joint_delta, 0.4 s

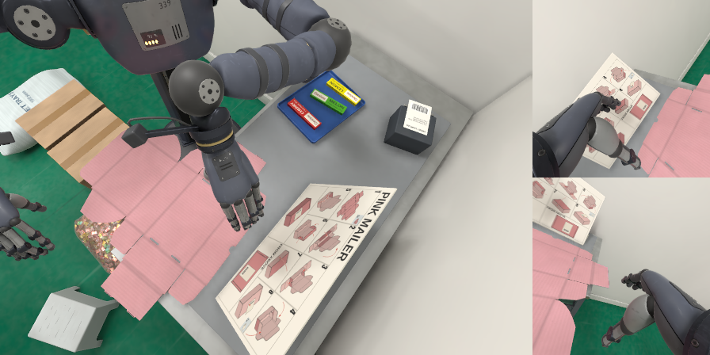R joints 21 118 -53 127 -13 -4 119, 423 -420 988, 27 13 -95, 95 11 29, 96, tips 15 -12 123, 21 106 124, 4 106 125, -13 107 122, -28 104 102. L joints 94 13 -74 90 58 -97 71, 575 -24 1122, 0 0 -100, -100 0 0, 96, tips 15 12 123, 21 -106 124, 4 -106 125, -13 -107 122, -28 -104 102. Torso joints 693. Camera 716 -47 1617, -28 21 -94, 44 90 7

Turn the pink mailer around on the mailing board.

R564340485527788380117500 L501500501500501499499500 T499
